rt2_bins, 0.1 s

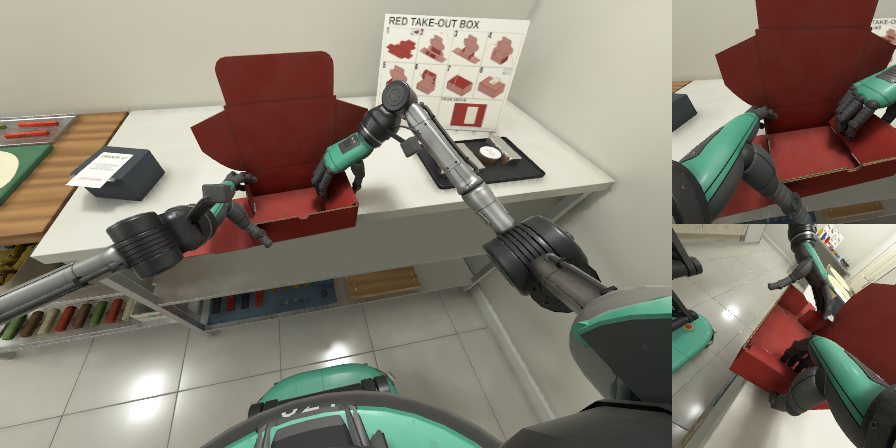R 507 -104 42, 1 1 -100, -7 100 1, 50, tips 16 17 124, 21 82 125, 4 83 125, -12 80 122, -28 81 109. L 465 70 60, 24 -57 -78, -97 -18 -16, 96, tips 15 32 110, 21 -123 112, 7 -127 112, -14 -124 111, -29 -117 92. Base. Head -11 46. Camera 131 -15 427, 59 -13 -79, -18 -98 2

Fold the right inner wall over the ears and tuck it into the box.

0 128 128 125 124 127 129 141 128 128 128 128 126 128 128 127 128 128 126 128 128 126 128 128 128 128 128 128 128 0 128 128 128 128 127 127 128 128 128 128 128 128 128 128 128 128 128 128 128 128
